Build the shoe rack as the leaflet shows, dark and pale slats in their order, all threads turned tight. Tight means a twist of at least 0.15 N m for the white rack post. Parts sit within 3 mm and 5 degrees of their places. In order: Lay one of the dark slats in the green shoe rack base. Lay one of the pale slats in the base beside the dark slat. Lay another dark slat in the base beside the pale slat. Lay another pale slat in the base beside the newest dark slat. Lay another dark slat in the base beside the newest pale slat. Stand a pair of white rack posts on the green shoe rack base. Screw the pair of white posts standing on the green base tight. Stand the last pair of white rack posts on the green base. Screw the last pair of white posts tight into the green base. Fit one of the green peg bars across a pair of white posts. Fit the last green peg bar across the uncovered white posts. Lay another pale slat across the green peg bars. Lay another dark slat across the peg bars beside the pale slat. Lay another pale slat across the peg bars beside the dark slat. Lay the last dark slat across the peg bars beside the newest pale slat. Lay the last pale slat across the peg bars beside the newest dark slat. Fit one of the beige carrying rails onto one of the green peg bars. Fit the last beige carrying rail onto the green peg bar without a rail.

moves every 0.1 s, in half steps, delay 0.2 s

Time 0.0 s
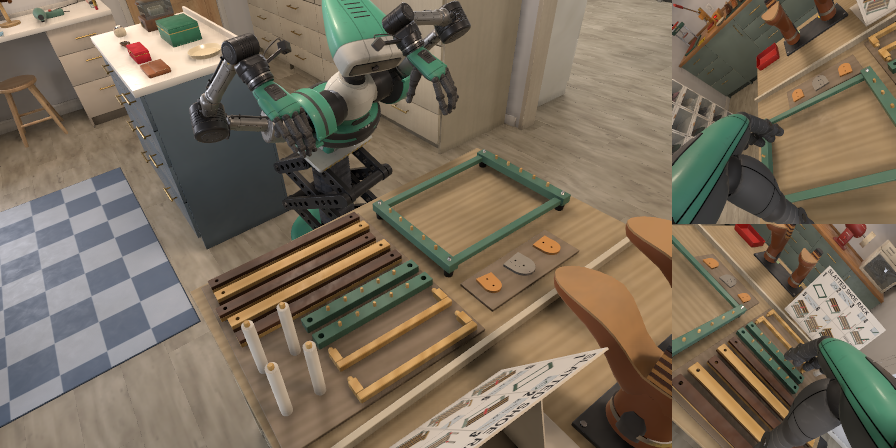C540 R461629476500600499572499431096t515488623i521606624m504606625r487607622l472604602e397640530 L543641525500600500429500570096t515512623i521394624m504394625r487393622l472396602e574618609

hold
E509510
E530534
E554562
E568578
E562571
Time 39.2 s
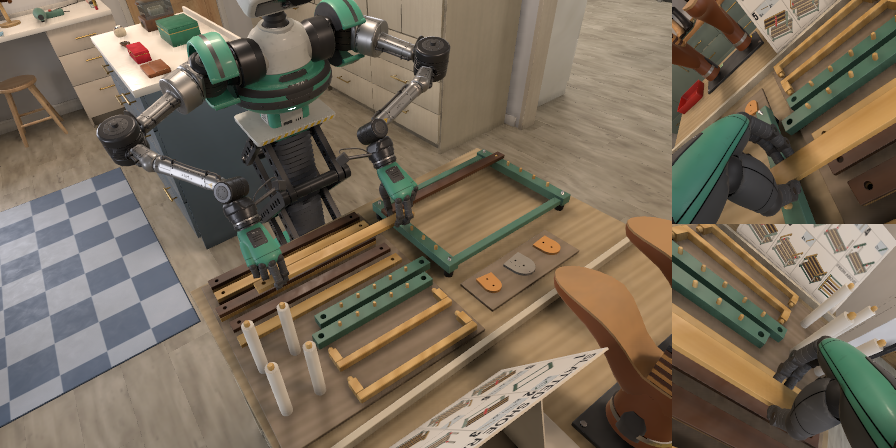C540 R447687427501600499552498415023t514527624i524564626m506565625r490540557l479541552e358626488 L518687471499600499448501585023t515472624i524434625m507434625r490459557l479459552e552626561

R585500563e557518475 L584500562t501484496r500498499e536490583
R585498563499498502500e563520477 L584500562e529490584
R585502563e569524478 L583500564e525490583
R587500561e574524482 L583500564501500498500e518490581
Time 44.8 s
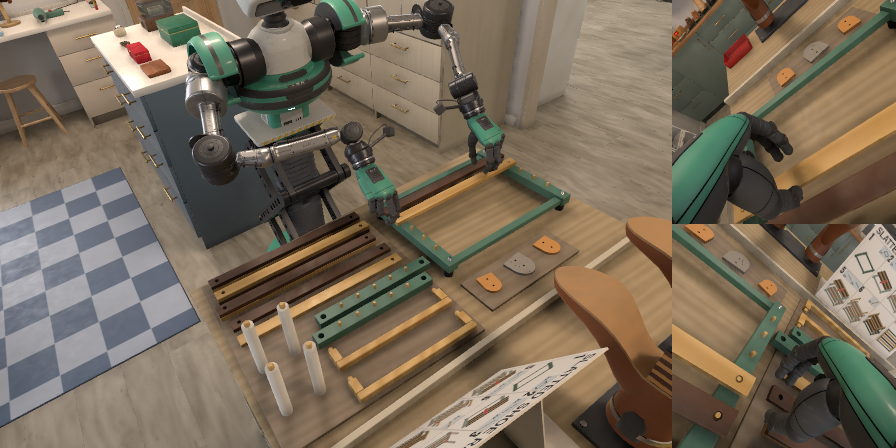C540 R508687472500600499553499415036t515521625i523573625m506572625r490540565l479539557e410640479 L578687516500600499447501585036t514479624i524428625m507428625r490461564l478461559e565618621

R411502446 L412500445501502498500r500499501
R411504446 L412500445
R411504446e411474511 L409500445
R410504448e415470516 L409500445
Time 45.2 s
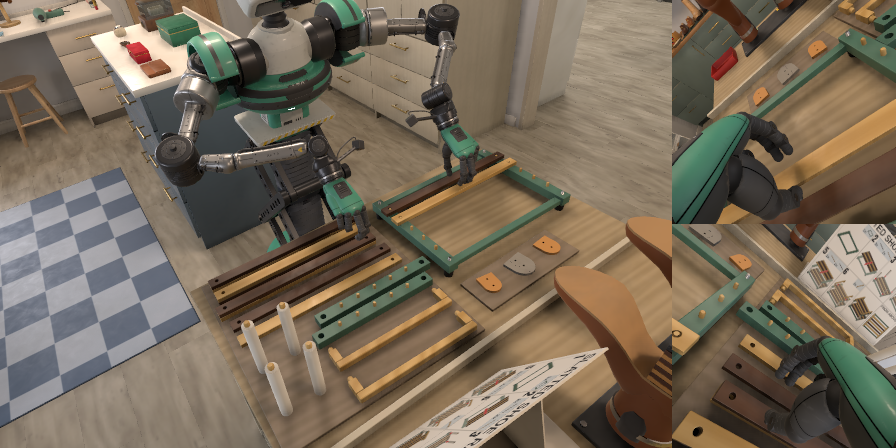C540 R488688461500600499553499415036t515521625i523573625m506572625r490540566l478539560e389638478 L559687504501600499447501585036t514479624i524428625m507427625r490460566l478461560e567619607

R411504446500502500500e419472521 L411500446
R411504446e426472526 L412500448
R411504446 L411500446
R411504446 L411502446
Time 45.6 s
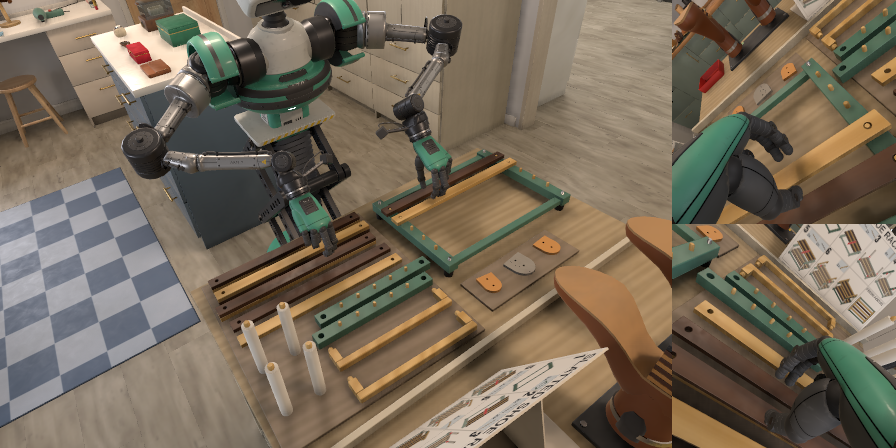C540 R468689449500600498553499415036t515521625i523573625m506572625r490540566l478539560e370632482 L539687493501600499448501585036t514479624i524428625m507427625r490460566l478461560e565622590

R410506448 L411506446499502502500e464512417
R411502446501500498500 L411508446e458510418
R411502446 L414510446e450514419
R411504446 L412514448e443516422
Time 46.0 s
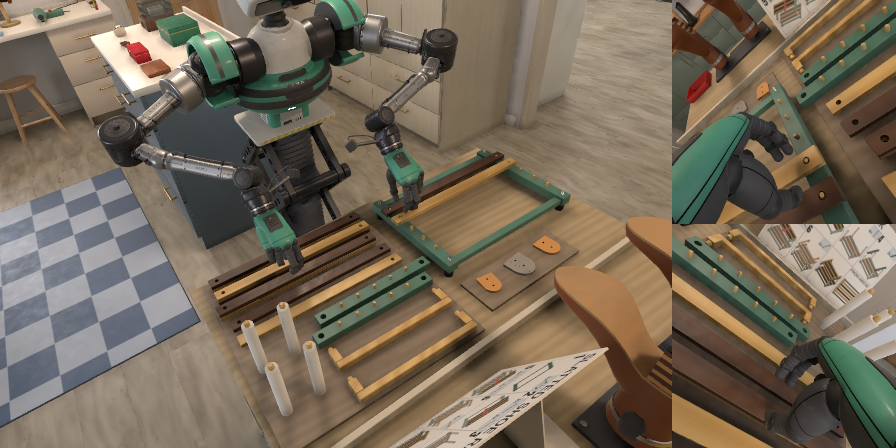C540 R449690438500600498553499415036t515521625i523573625m506572625r490540566l478539560e356626489 L519687482500600500448500585036t514479624i524428625m507427625r490460566l478461560e558625571

R412504448 L414514449e437516428
R422508454 L424516452e440516439
R436512463 L437518461e447514453
R458516477 L460520476
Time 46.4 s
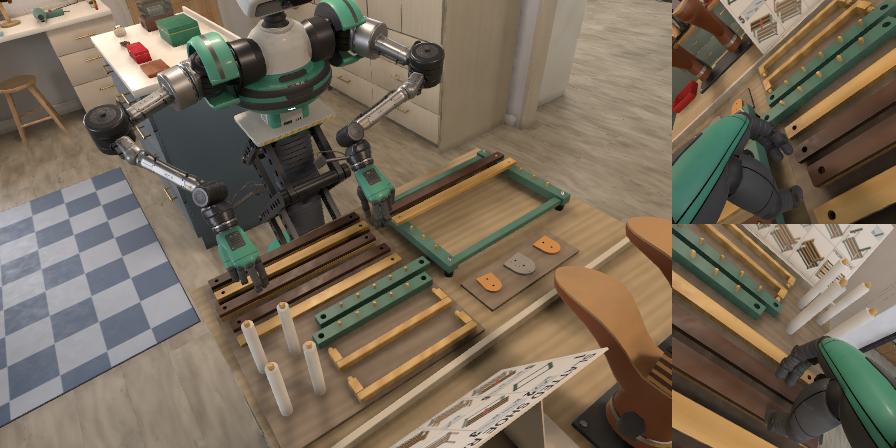C540 R429691427501600499553499415036t515521625i523573625m506572625r490540566l478539560e348621495 L499691471500600500448500586036t514479624i524428625m507427625r490460566l478461560e546628555

R480514487 L482516488
R495508497 L495508497
hold
hold
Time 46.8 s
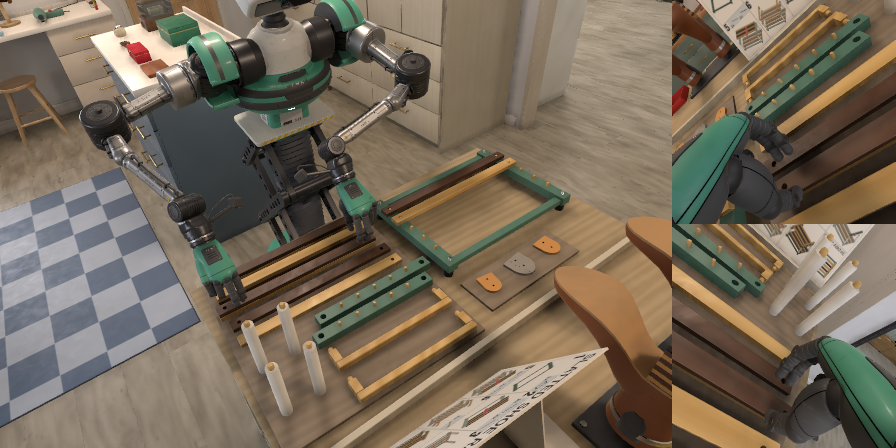C540 R419694421501600499553499415036t515521625i523573625m506572625r490540566l478539560e346620497 L490694465500600500448500586036t514479624i524428625m507427625r490460566l478461560e537631548

R500514500498502499500 L502514501498502499500
R500528500498504499500 L503528499
R502532501 L503532499
R500526500 L500528500
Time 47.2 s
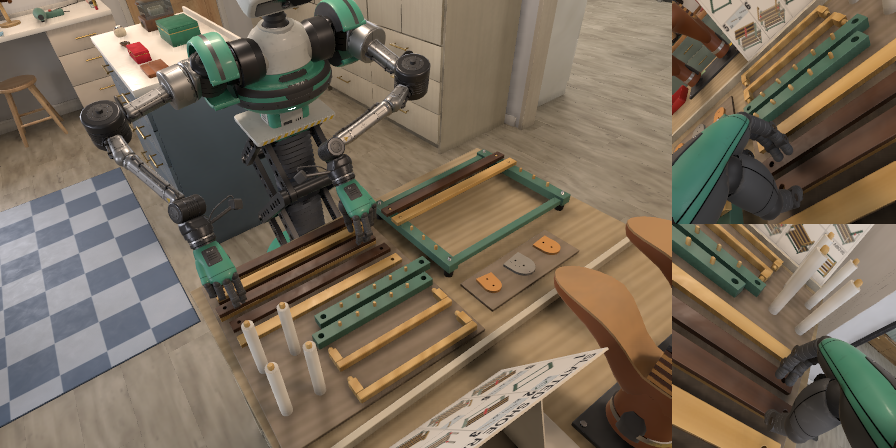C540 R419696421501600498553498415036t515521625i523573625m506572625r490540566l478539560e346620497 L490696465500600499449501586036t514479624i524428625m507427625r490460566l478461560e537632548

R499522502 L500522500
R499514502 L500514500
R500506500 L500506500
hold
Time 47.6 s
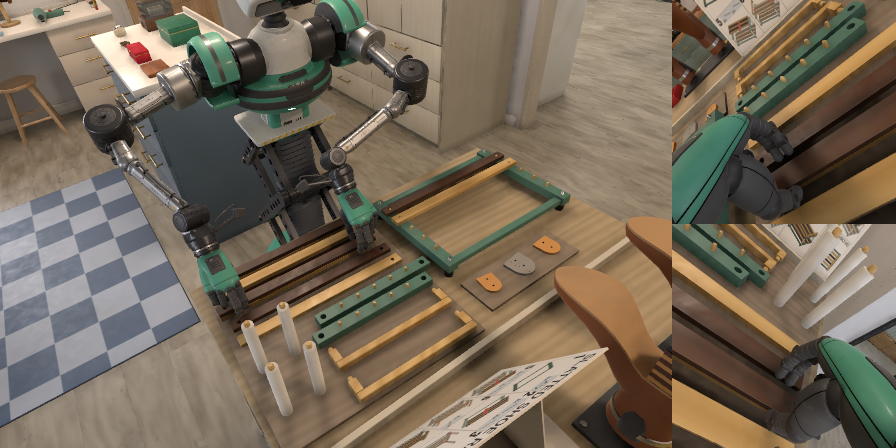C540 R419702421501600498552498414036t515521625i523573625m506572625r490540566l478539560e347622496 L490702465500600499449501586036t514479624i524428625m507427625r490460566l478461560e536635548

hold
hold
Rt500506500i500495500m500495500 Lt501495500i500505500m500505500
hold
R500500500t500506500i500495500m500495500 Lt500495500i500505500m500505500
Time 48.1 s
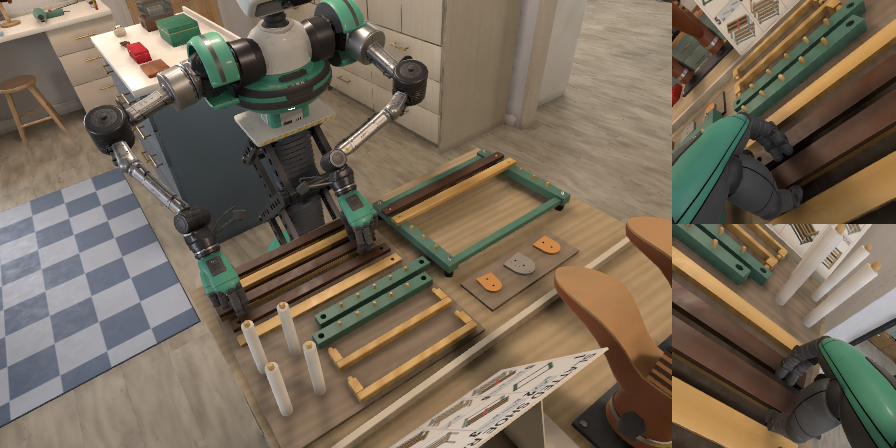C540 R419703421501600498552498414036t515521625i523573625m506572625r490540566l478539560e348622496 L490703465500600499449501586036t515479624i524428625m507428625r490460566l478461560e535635548

Rt500506500i500495500m500495500 Lt500496500i500505500m500505500
Rt500501500i500495500m500499500 Lt500499500i500505500m500505500
Rt500504499i500499500m500498499 Lt500497499i500501499m500501499
Rt501511497i500497499m500496498r500500499l501500498 Lt501489497i499503499m499503498r500500498l501500498
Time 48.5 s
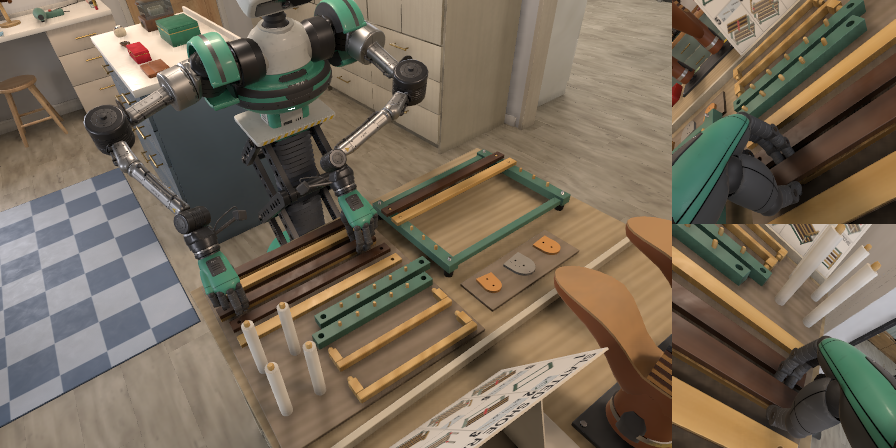C540 R419703421501600498552498414025t515526625i524567626m506567626r490540566l478539560e348622496 L490703465500600499449501586025t515474625i524434626m507434626r490460566l478461560e535635548

Rt501518495i499494498m500493497r500500497 Lt501482495i499505498m499505497r500500497
R500494500t501519494i499492497m500492497l501500497 L500494500t501482495i499507498m499508497r500500497l501500497
R499482502i499491498m500491497r500500497 L499482502i499508498r500500497
R506466506r500500497l500500497 L506466506t502484496r500500497l501500497
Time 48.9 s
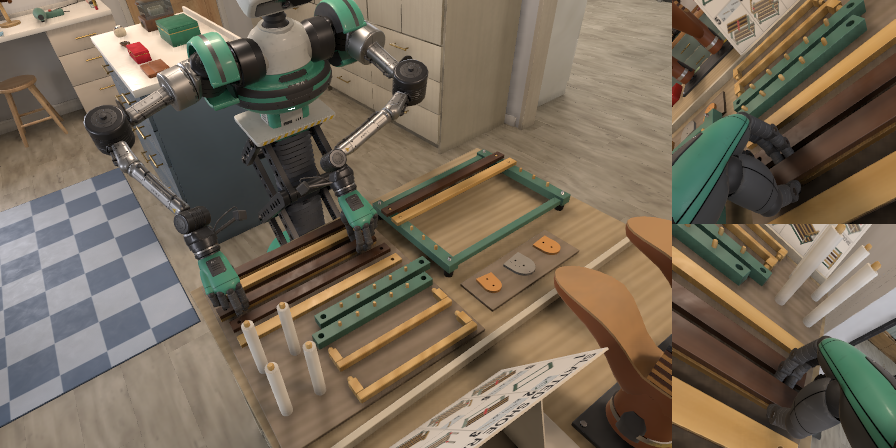C540 R419703421501600498552498414023t515528624i524566625m506566625r490540564l479539558e348622496 L490703465500600499449501586023t515472624i524434625m506434625r490460564l479461558e535635548

R518452512i499491498 L517452511r500500497e526472512
R539446521r500500497l500500498 L537446520501500503500r500500497l500500498e540466524
R561448531l500501498 L560448529r500499497l500500498e553468539
R580460538501498503500r500501497l500501498 L577462539e559476556
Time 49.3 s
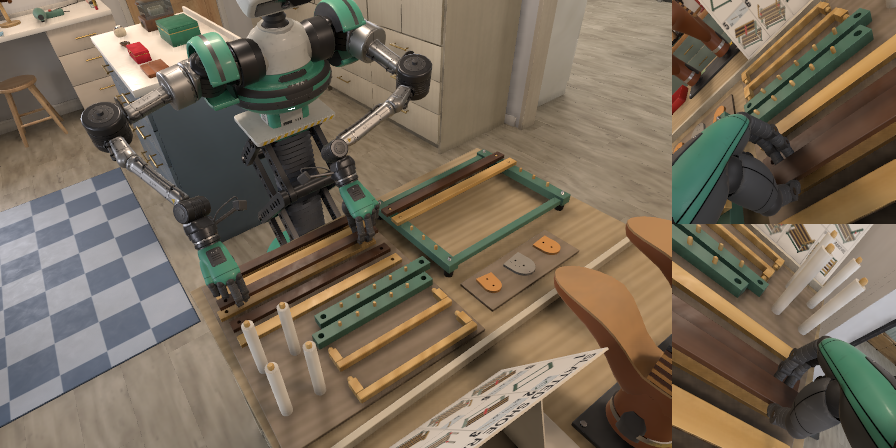C540 R421695423501600498551498414023t515528624i524566626m507566625r491540560l479539555e346621497 L492695466500600498449501586023t515472624i524434625m506434625r491460560l480461555e538632549

R591474543 L589476544l500499498e558482564
R595484545t502517495r499501498l500501498 L593484544r499499498e553484568
R596494546 L594494547503500499500e548486572
R596498546 L595498548e542488575
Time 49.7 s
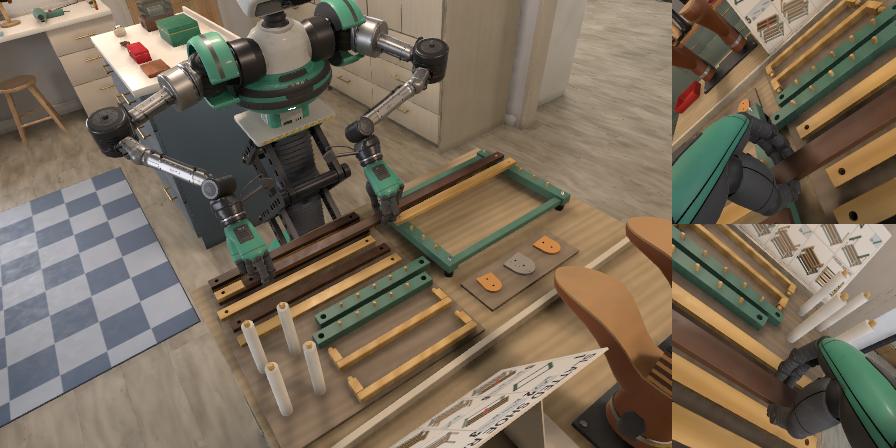C540 R439688431500600498552498415023t515528624i524566626m507566625r491541557l479540553e351622493 L510688474499600498449501586023t515472624i524434625m506434625r491459558l479460553e551626560

R598500547r500502499l500501499 L596500546501498498500r500498499l500499499e536490576
R598500547e572524466 L596500546e531490577
R596500546502498501500e577522469 L595500548e526490577
R596498546e581524474 L595498548e520488575
